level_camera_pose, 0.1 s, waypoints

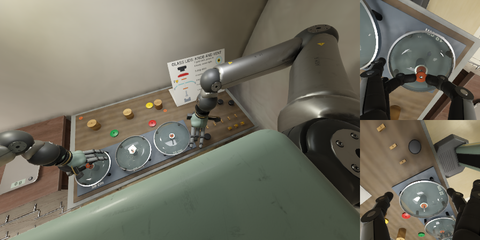R 79 577 289, -9 100 1, -2 0 -100, 116, tips 0 -68 145, 23 103 129, 0 66 147, -23 103 129. L -459 638 111, -1 100 0, -74 0 -68, 16, tips 0 19 129, 23 -78 146, 0 -14 130, -23 -77 145. Base. Camera 734, 0 86 51, 100 0 0
R520644322491600501498500400116t500500500i500500500m500500500r500500500 L385659278499600500426500432016t500500500i500500500m500500500r500500500 B500500500

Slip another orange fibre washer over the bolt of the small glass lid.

Rr500501499 L385660278499600500426499433001t500494497m500508496
